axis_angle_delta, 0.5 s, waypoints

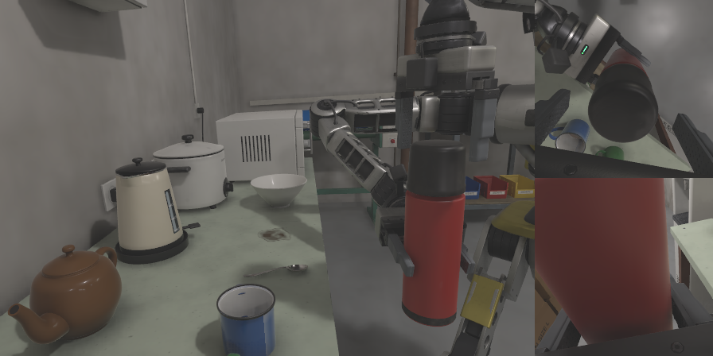R 469 -51 126, 63 74 -22, 76 -65 -1, 72. L 459 -65 296, 0 0 -100, 29 96 0, 110. Camera 931 154 384, -60 -76 -25, -77 63 -6

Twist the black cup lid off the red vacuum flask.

right position: 0.0 0.0 0.1; gripper: 6.2
left position: 0.0 0.0 -3.2; rotation: -0.79 0.62 0.00 0.1
